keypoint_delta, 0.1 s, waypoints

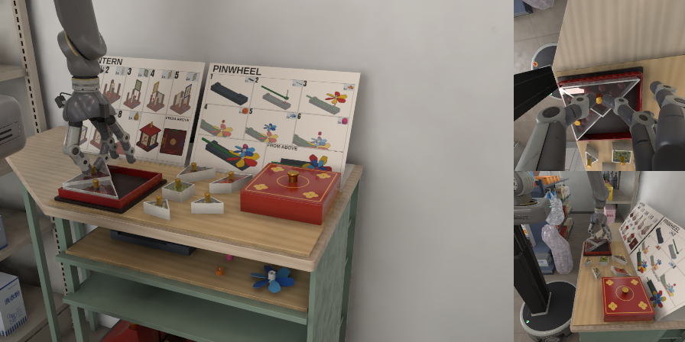R -394 406 1056, -4 100 -5, 53 6 84, 9, tips 0 -18 176, 30 95 176, 0 14 178, -30 95 176. Camera 480, 0 37 93, 100 0 0

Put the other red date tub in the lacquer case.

R499505499504500507495499492t500508497i500500500m500489496r500500500
